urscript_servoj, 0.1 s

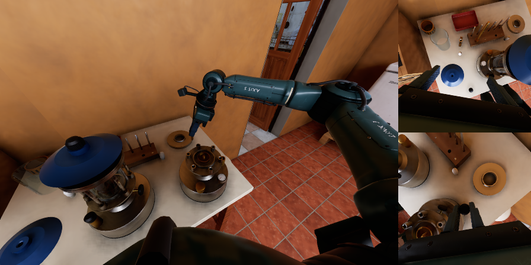R joints 93 36 -89 92 -81 73 -20, 515 -89 154, 9 34 -93, 97 -26 0, 23. L joints 140 98 -99 129 -77 102 20, 320 379 295, 41 -11 -91, -26 -97 0, 110. Torso joints 351. Base. Camera 112 -20 488, 75 -18 -64, -23 -97 0
servoj([1.6149, 0.6338, -1.5601, 1.6049, -1.4078, 1.2654, -0.3566]) # right
rq_move(202) # right
servoj([2.4384, 1.7154, -1.7207, 2.2505, -1.3371, 1.7764, 0.3404]) # left
rq_move(0) # left
set_torso([0.351])
set_base([0.000, 0.000, 0.0000])

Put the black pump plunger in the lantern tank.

servoj([1.6043, 0.7914, -1.5468, 1.6985, -1.3537, 1.3035, -0.5466]) # right
rq_move(221) # right
servoj([2.4386, 1.7147, -1.7204, 2.2505, -1.3376, 1.7772, 0.3411]) # left
